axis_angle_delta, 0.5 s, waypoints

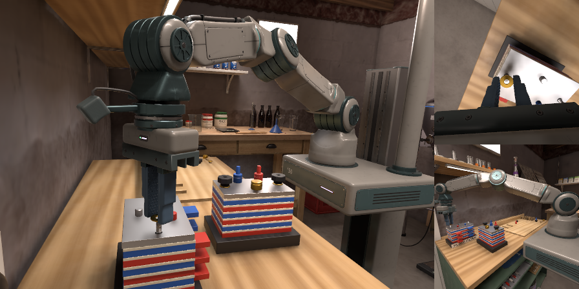R 652 380 1017, 0 0 -100, 54 -84 0, 22. Base. Camera 680 756 1180, -28 -95 -17, -96 27 4

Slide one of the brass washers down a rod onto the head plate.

position: 0.0 0.0 -1.2; gripper: 1.9
base: 0.0 0.0 0.0
